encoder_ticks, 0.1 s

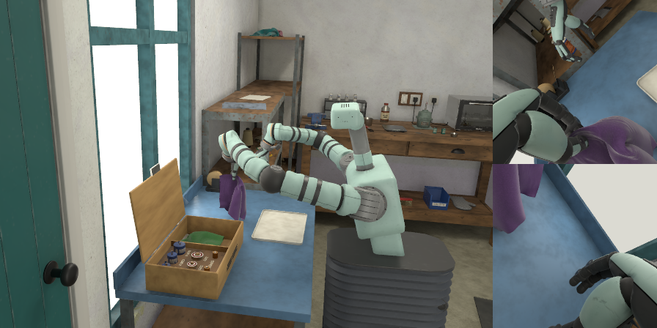R joints 85 87 -47 112 117 -96 65, 535 -281 163, -17 -3 -98, 96 21 -17, 52, tips 13 7 104, 18 72 105, 4 72 105. L joints 115 34 -68 60 139 -84 -7, 609 -55 202, 0 0 -100, -12 99 0, 0, tips 12 -37 103, 16 -48 105, 4 -46 104. Torso joints 129. Base. Camera 291 1589 758, 16 -95 -28, -98 -17 3
3015,3036,1514,3318,3382,956,2787,52,13,7,104,18,72,105,4,72,105,3356,2429,1278,2732,3627,1093,1970,0,12,-37,103,16,-48,105,4,-46,104,129,0,0,2048

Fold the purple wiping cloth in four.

2999,3044,1531,3303,3391,993,2766,50,13,7,104,18,71,105,4,71,105,3375,2451,1276,2752,3615,1109,2019,0,15,-55,93,16,-34,98,3,-42,102,129,0,0,2048
